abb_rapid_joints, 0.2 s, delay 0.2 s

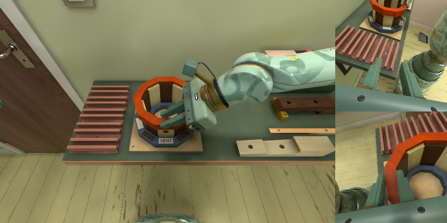R joints 108 41 -111 128 -93 29 -18, 368 4 138, -1 76 -65, 100 1 0, 21. L joints 124 102 -113 105 -69 100 -112, 353 391 198, 11 -83 -54, -99 -13 0, 34. Torso joints 306. Base. Head 0 54. Camera 151 0 472, 59 0 -81, 0 -100 0
T_ROB_R: MoveAbsJ [107.8,41.4,-111.2,128.5,-93.3,28.8,-17.7], vmax, fine, tool0;
T_ROB_R: g_MoveTo 21.5;
T_ROB_L: MoveAbsJ [124.4,102.2,-113.3,104.7,-69.2,99.8,-112.0], vmax, fine, tool0;
T_ROB_L: g_MoveTo 34.2;
Set_torso [306.1];
Set_base [0.0,0.0,0.0];
Set_head [-0.1,54.0];

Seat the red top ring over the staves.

T_ROB_R: MoveAbsJ [107.4,41.3,-111.0,128.0,-91.9,29.2,-19.6], vmax, fine, tool0;
T_ROB_R: g_MoveTo 31.4;
T_ROB_L: MoveAbsJ [124.4,102.1,-113.3,104.6,-69.2,99.8,-112.0], vmax, fine, tool0;
Set_head [-0.1,53.9];
